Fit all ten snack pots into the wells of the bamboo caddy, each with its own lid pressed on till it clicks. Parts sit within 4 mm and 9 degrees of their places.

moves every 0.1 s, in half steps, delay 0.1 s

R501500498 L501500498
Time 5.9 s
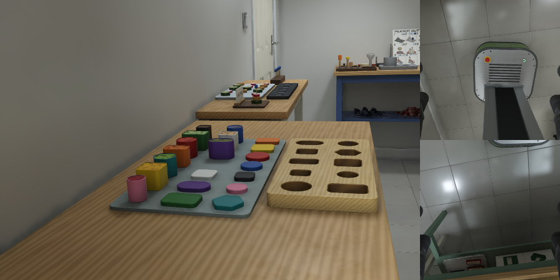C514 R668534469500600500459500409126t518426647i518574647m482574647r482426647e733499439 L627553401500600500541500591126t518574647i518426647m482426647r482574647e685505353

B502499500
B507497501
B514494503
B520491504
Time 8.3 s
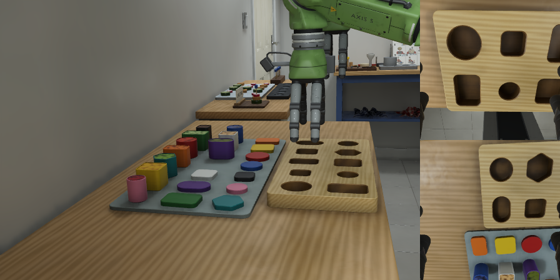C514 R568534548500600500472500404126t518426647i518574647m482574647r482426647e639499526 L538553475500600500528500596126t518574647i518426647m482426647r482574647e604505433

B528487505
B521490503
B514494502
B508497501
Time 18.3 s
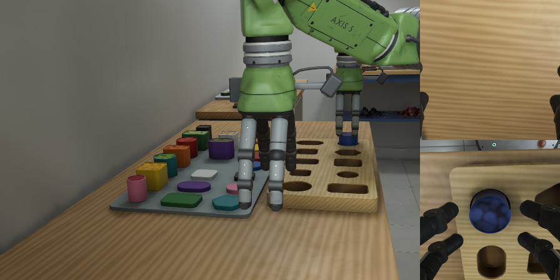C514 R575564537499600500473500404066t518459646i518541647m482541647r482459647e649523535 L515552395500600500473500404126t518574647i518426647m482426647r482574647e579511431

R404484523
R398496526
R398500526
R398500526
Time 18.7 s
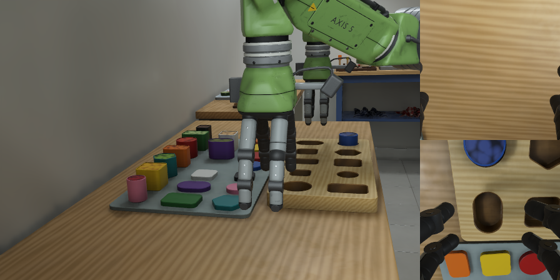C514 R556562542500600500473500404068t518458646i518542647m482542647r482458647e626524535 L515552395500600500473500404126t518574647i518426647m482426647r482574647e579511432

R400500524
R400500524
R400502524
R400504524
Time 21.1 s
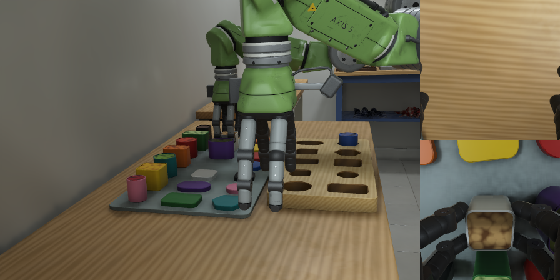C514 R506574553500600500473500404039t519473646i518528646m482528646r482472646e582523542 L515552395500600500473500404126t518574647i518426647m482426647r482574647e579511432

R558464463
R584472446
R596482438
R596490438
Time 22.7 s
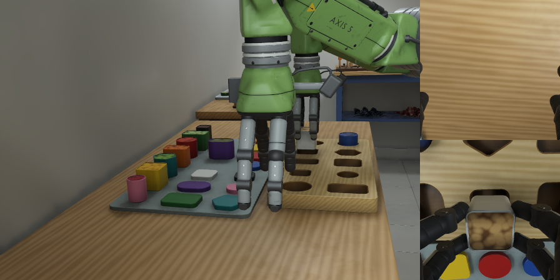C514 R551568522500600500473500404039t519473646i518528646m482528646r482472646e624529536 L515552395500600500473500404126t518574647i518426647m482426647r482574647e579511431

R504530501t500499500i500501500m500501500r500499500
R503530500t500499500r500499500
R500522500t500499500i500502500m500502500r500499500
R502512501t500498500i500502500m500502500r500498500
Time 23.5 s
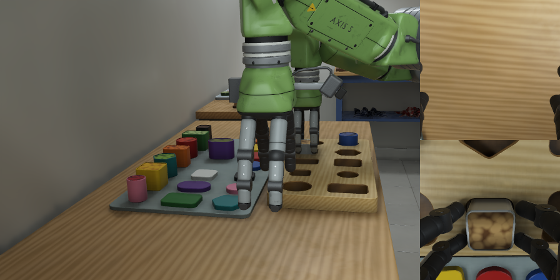C514 R552575522501600500475500403051t519467646i518534647m482534647r482466646e625532536 L515552395500600500473500404126t518574647i518426647m482426647r482574647e579511431

R502496501t500497500i500503500m500503500r500497500
R500480500t500495500i500505500m500505500r500495500
R495460503
R471450509
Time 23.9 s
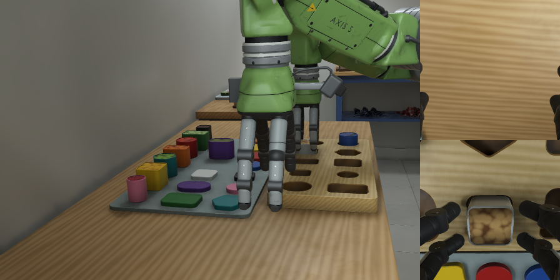C514 R551571522500600499475500403059t519462646i518538647m482538647r482462646e623530536 L515552395500600500473500404126t518574647i518426647m482426647r482574647e579511431

R443450514m500501500
R419466520
R407488525502498501500
R404498526
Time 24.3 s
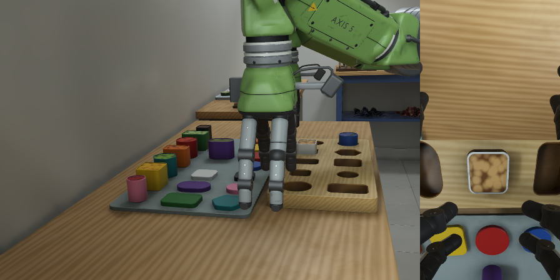C514 R532564527501600500476500403061t519461646i518539646m482539647r482461646e607526534 L515552395500600500473500404126t518574647i518426647m482426647r482574647e579511432

R404500526
R404500526
R405502524500498503500
R411506524
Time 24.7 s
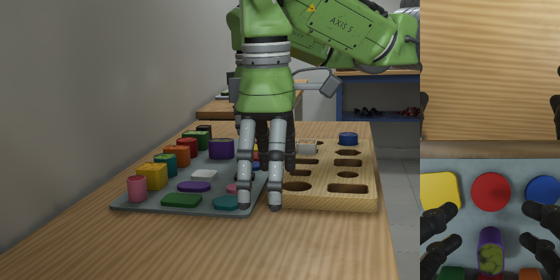C514 R513564531501600500476500403061t519461646i518539646m482539647r482461646e587523534 L515552395500600500473500404126t518574647i518426647m482426647r482574647e579511432

R421508521
R444512515
R468512509
R489508504
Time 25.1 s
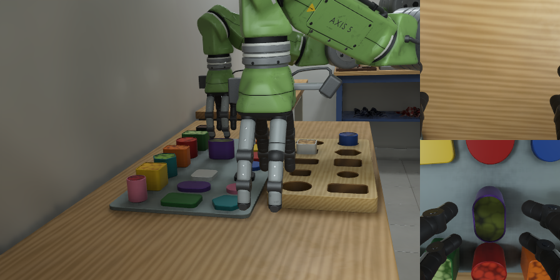C514 R500567535501600500477500403061t519461646i518539646m482539647r482461646e576520535 L515553395500600500473500404126t518574647i518426647m482426647r482574647e579511432

hold
hold
R503500500
R502504501t500503500i500497500m500497500r500503500
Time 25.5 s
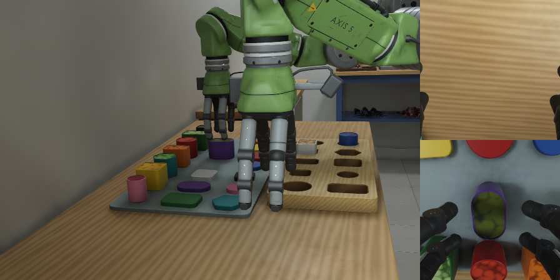C514 R500567535500600500476500403061t519461646i518539646m482539647r482461646e576520535 L515552395500600500473500404126t518574647i518426647m482426647r482574647e579511432

R502518501t500508500i500492500m500492500r500508500
R503534503500498500500t500512500i500488500m500488500r500512500
R503534503t500512500i500488500m500488500r500512500
R503526503t500512500i500488500m500488500r500512500
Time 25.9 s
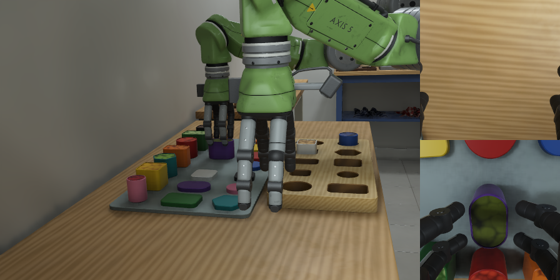C514 R500573535500600500477500403040t519472646i518529647m482529647r482471647e576522535 L515552395500600500473500404126t518574647i518426647m482426647r482574647e579511432

R502514501
R503504500t500503499i500494498m500494498r500505498
Rt500508497i500486496m500487496r500512496
R504496501t500513495i500480493m500480493r500519493
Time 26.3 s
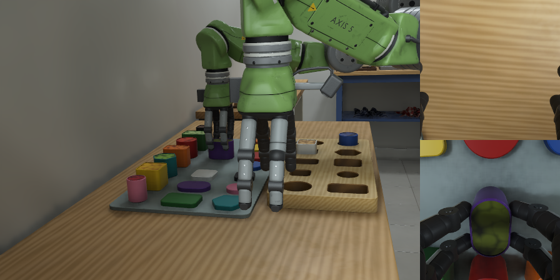C514 R500575535500600500477500403033t519476646i518525646m482524646r482475646e576522535 L515552395500600500473500404126t518574647i518426647m482426647r482574647e579511432

R513482503m500482494
R527470505r500518494
R559468508i500482494
R586470511
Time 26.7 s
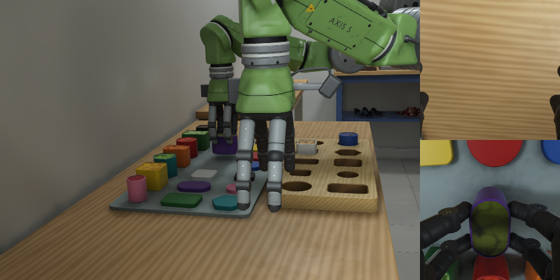C514 R508569536500600500477500403031t519477646i518524646m482523646r482476646e582524536 L515553395500600500473500404126t518574647i518426647m482426647r482574647e579511432

R597478513500502500500
R600488512500504500500
R602496514
R600498515500504497500
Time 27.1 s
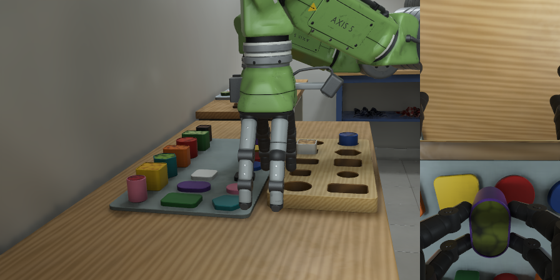C514 R527567538499600500476500403031t519477646i518524646m482523646r482476646e602528536 L515552395500600500473500404126t518574647i518426647m482426647r482574647e579511431

R599500514
R600502512
R596502511501502498500
R586500511
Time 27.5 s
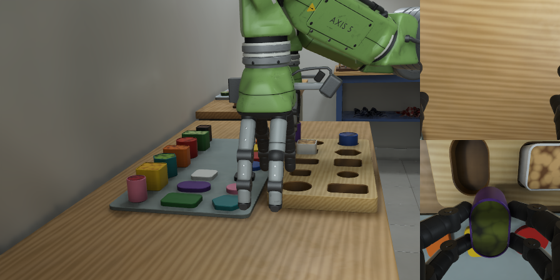C514 R548567541499600500474500403031t519477646i518524646m482523646r482476646e621529536 L515552395500600500473500404126t518574647i518426647m482426647r482574647e579511431

R562502508
R537502506
R519502503
hold
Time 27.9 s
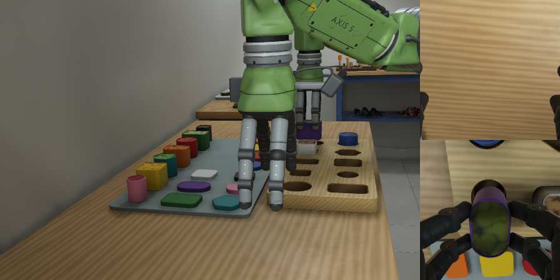C514 R557567542499600500474500404031t519477646i518524646m482523646r482476646e630528535 L515552395500600500473500404126t518574647i518426647m482426647r482574647e579511431

hold
hold
R503512500500502500500t500509497i500487496m500487496r500513496e506494500
R504524501t500503499i500495499m500496499r500505499
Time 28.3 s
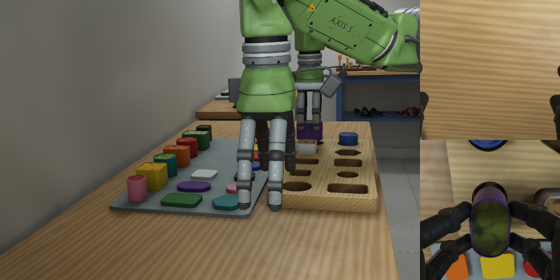C514 R557568542500600500473500404031t519477646i518524646m482523646r482476646e631528535 L515552395500600500473500404126t518574647i518426647m482426647r482574647e579511432

R504530501500502500500t500499500i500501500m500501500r500499500
R502530501t500499500i500501500m500501500r500499500
R502522501t500498500i500501500m500501500r500498500
R502512501t500498500i500502500m500502500r500498500
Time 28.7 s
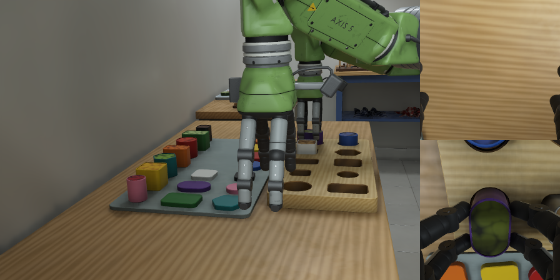C514 R557575542500600500472500404036t519474646i518526647m482526646r482474646e632530535 L515552395500600500473500404126t518574647i518426647m482426647r482574647e579511432

R502504501t500495500i500505500m500505500r500495500
R503502500t500495500m500505500r500495500
hold
hold
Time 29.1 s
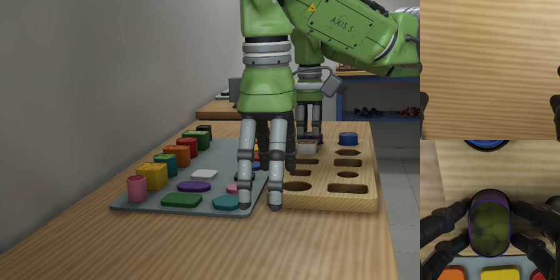C514 R557575542500600500472500404045t519469646i518531647m482530647r482469646e632530535 L515552395500600500473500404126t518574647i518426647m482426647r482574647e579511432

R500478500t500497500i500503500m500503500r500497500
R493456502t500492500i500508500m500508500r500492500
R468448509t500489500i500511500m500511500r500489500
R442450516r500491500
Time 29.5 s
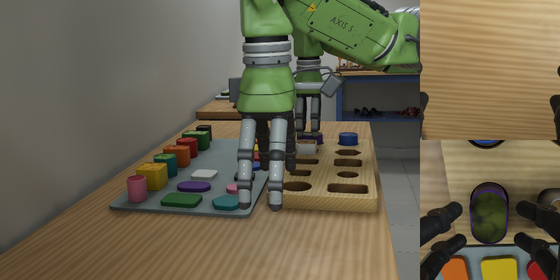C514 R554568543500600500472500404059t519462646i518537647m482537647r482463646e628528535 L515552395500600500473500404126t518574647i518426647m482426647r482574647e579511432

R419466520500502500500
R405488524
R401498526500504500500
R401498526
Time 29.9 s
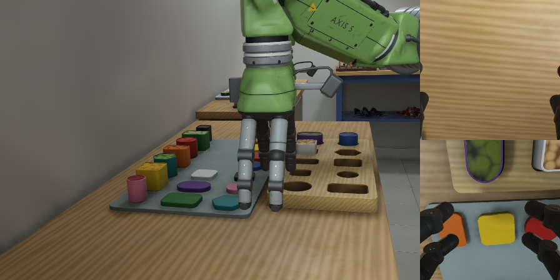C514 R534564548501600500471500404068t519458646i518542647m482542647r482458646e607525538 L515552395500600500473500404126t518574647i518426647m482426647r482574647e579511432

R404498526500502503500
R404500526500502503500
R403500524500504503500
R403500524500504503500
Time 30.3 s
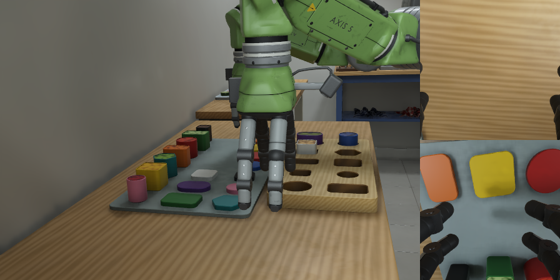C514 R510564553501600500468500405069t519457646i518542647m482542647r482458646e586521541 L515552395500600500473500404126t518574647i518426647m482426647r482574647e579511432

R403502524
R403504524500502503500
R408506524
R418508522500502503500
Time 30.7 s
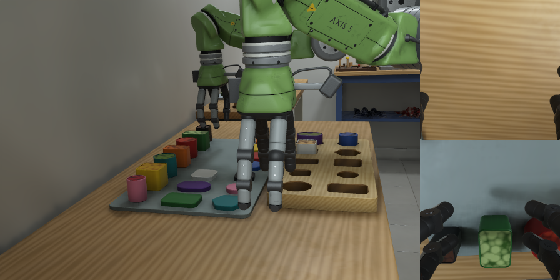C514 R492565558501600500467500406069t519457646i518542647m482542647r482458646e566513545 L515552395500600500473500404126t518574647i518426647m482426647r482574647e580511432

R443510514
R468510509
R489508504
R499502502
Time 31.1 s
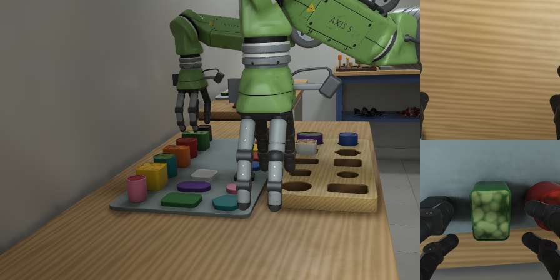C514 R483567560501600500467500406069t519457646i518542647m482542647r482458646e559507547 L515552395500600500473500404126t518574647i518426647m482426647r482574647e580511432

hold
hold
R501518498t499503500i500497500m500497500r500503500
R503536497500502503500t499509500i500492500m500492500r500509500
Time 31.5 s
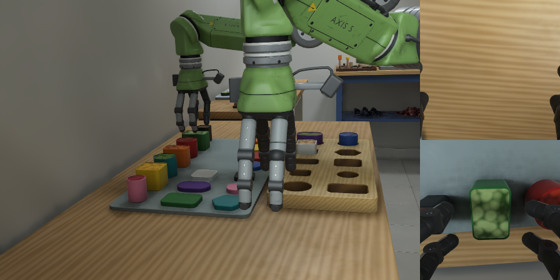C514 R483570560500600500466500406066t518459646i518541647m482541647r482459646e559508547 L515552395500600500473500404126t518574647i518426647m482426647r482574647e580511432

R504536498t500512500i500488500m500488500r500512500
R503524500t500512500i500488500m500488500r500512500
R503512500t500512500i500488500m500488500r500512500
R504504501t500511500i500489500m500489500r500511500
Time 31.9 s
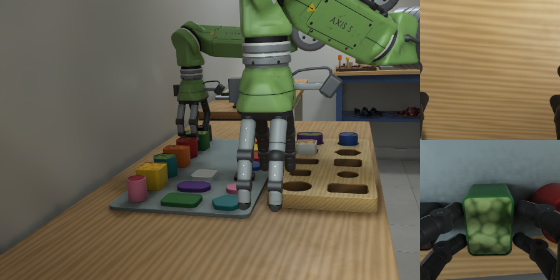C514 R482575560499600500466500406042t518471647i518530647m482529647r482471647e559509546 L515552395500600500473500404126t518574647i518426647m482426647r482574647e580511432

R504500501t500503499i500494498m500494498r500506498
R504494501t500507497i500485495m500486495r500513496
R505476497t500512496i500479493m500479493r500518494
R508452491t500513496i500481494m500481494
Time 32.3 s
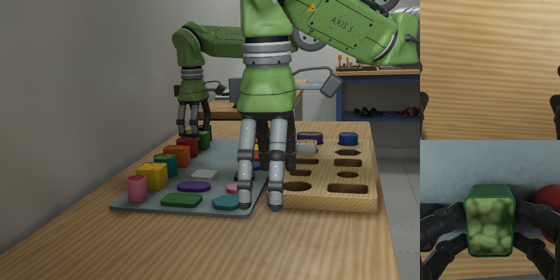C514 R483573559499600500466500406041t518471646i518528646m482528646r482471646e560510546 L515552395500600500473500404126t518574647i518426647m482426647r482574647e580511432

R525438468m500483495r500519494
R544436446
R558454426498498499500
R563476414
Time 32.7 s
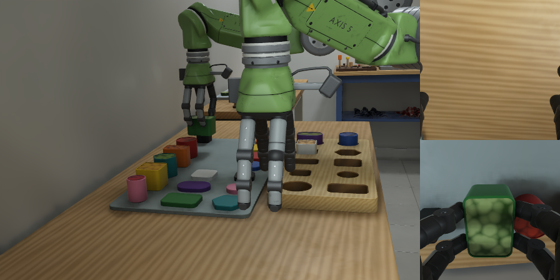C514 R491561549499600500466499406040t518472646i518528646m482528646r482471646e567513541 L515552395500600500473500404126t518574647i518426647m482426647r482574647e580511432

R564490410500498497500
R564496410
R566500411500498497500
R564502413498496499500
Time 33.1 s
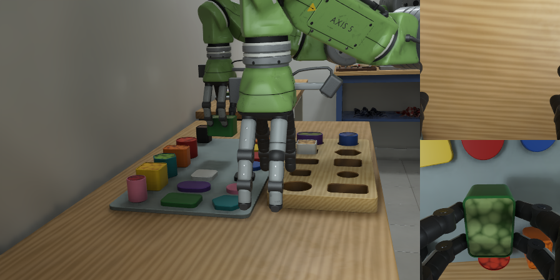C514 R504560530499600500467500405040t518472646i518528646m482528646r482471646e579519533 L515552395500600500473500404126t518574647i518426647m482426647r482574647e579511432

R566500411
R566500411498498499500
R566500411
R566500411500498497500
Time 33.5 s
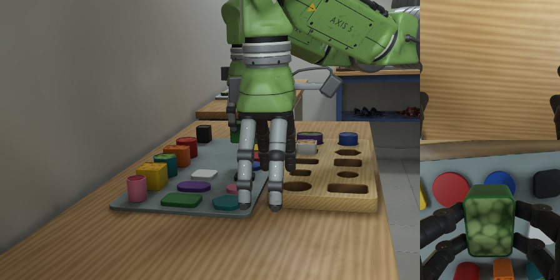C514 R518560510499600500469500405040t518472646i518528646m482528646r482471646e589523528 L515552395500600500473500404126t518574647i518426647m482426647r482574647e579511432

R566500411
R564500413498498499500
R564498413
R566500414500496500500
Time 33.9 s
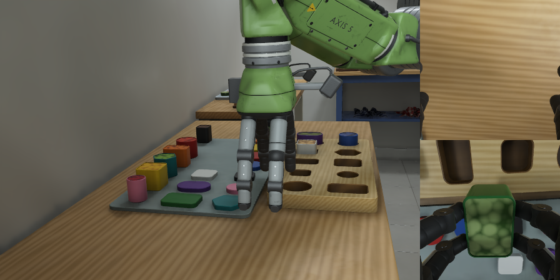C514 R532560491499600500470500405040t518472646i518528646m482528646r482471646e597524523 L515552395500600500473500404126t518574647i518426647m482426647r482574647e579511432

R566504414
R564504413498498499500
R564504413
R563508414498498499500
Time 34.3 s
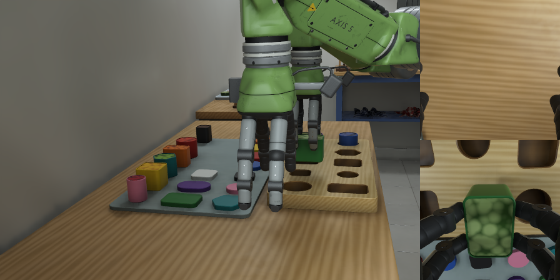C514 R546561472499600501472501404040t518472646i518528646m482528646r482471646e601526518 L515552395500600500473500404126t518574647i518426647m482426647r482574647e579511432

R561516418
R554520428
R539522452497500500500
R521520476
